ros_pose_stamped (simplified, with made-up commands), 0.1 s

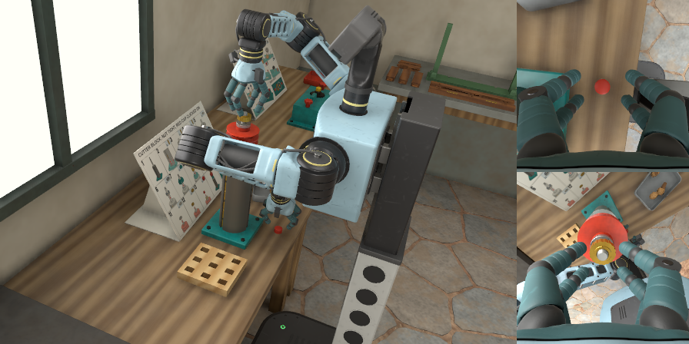R 338 -16 423, 0 0 -100, -54 -84 0, 38, tips 18 -27 131, 19 27 131, -19 27 131, -19 -27 131. L 206 -74 54, 4 -42 -91, -99 -10 0, 52, tips 19 35 131, 19 -34 131, -19 -34 131, -19 33 131. Base. Camera -81 1073 954, 26 -80 -53, -92 -37 11
right_pose: {position: {x: 0.3376, y: -0.0158, z: 0.4233}, orientation: {x: 0.959, y: -0.282, z: 0.002, w: 0.001}}
right_gripper: {position: 0.0379}
right_thumb: {thumb_x: 0.0184, thumb_y: -0.0269, thumb_z: 0.1310}
right_index: {index_x: 0.0186, index_y: 0.0272, index_z: 0.1307}
right_middle: {middle_x: -0.0186, middle_y: 0.0272, middle_z: 0.1307}
right_ring: {ring_x: -0.0186, ring_y: -0.0270, ring_z: 0.1309}
left_pose: {position: {x: 0.2058, y: -0.0741, z: 0.0536}, orientation: {x: 0.725, y: -0.654, z: 0.159, w: 0.146}}
left_gripper: {position: 0.0525}
left_thumb: {thumb_x: 0.0190, thumb_y: 0.0345, thumb_z: 0.1308}
left_index: {index_x: 0.0186, index_y: -0.0342, index_z: 0.1309}
left_middle: {middle_x: -0.0186, middle_y: -0.0338, middle_z: 0.1310}
left_ring: {ring_x: -0.0186, ring_y: 0.0334, ring_z: 0.1311}
base: {forward: 0.0000, left: 0.0000, turn_left: 0.000}

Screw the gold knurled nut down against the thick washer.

right_pose: {position: {x: 0.3378, y: -0.0161, z: 0.4039}, orientation: {x: 0.959, y: -0.282, z: 0.001, w: -0.001}}
right_gripper: {position: 0.0378}
right_thumb: {thumb_x: 0.0184, thumb_y: -0.0268, thumb_z: 0.1309}
right_index: {index_x: 0.0186, index_y: 0.0273, index_z: 0.1306}
right_middle: {middle_x: -0.0186, middle_y: 0.0273, middle_z: 0.1306}
right_ring: {ring_x: -0.0186, ring_y: -0.0275, ring_z: 0.1308}
left_pose: {position: {x: 0.2061, y: -0.0742, z: 0.0531}, orientation: {x: 0.726, y: -0.654, z: 0.159, w: 0.146}}
left_gripper: {position: 0.0523}
left_thumb: {thumb_x: 0.0189, thumb_y: 0.0344, thumb_z: 0.1308}
left_index: {index_x: 0.0186, index_y: -0.0341, index_z: 0.1309}
left_middle: {middle_x: -0.0186, middle_y: -0.0335, middle_z: 0.1314}
left_ring: {ring_x: -0.0186, ring_y: 0.0337, ring_z: 0.1311}
base: {forward: 0.0000, left: 0.0001, turn_left: 0.000}
